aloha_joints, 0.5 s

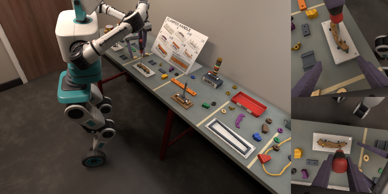R joints 118 -9 -105 69 -58 84 47, 427 104 201, 0 -1 -100, -43 90 -1, 33. L joints 74 71 -84 119 101 -54 -35, 415 178 70, 14 -56 -82, -97 -25 0, 90. Torso joints 321. Base. Camera 155 -1097 889, 19 69 -70, 98 -21 5
[1.284, 1.247, -1.463, 2.075, 1.755, -0.946, -0.618, 0.71, 2.056, -0.154, -1.829, 1.208, -1.004, 1.464, 0.820, 0.26, 0.321, 0.000, 0.000, 0.000]

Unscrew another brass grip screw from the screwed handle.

[1.284, 1.246, -1.463, 2.074, 1.756, -0.946, -0.619, 0.71, 1.961, -0.130, -1.704, 1.224, -1.140, 1.537, -0.230, 0.00, 0.322, 0.000, 0.000, 0.000]
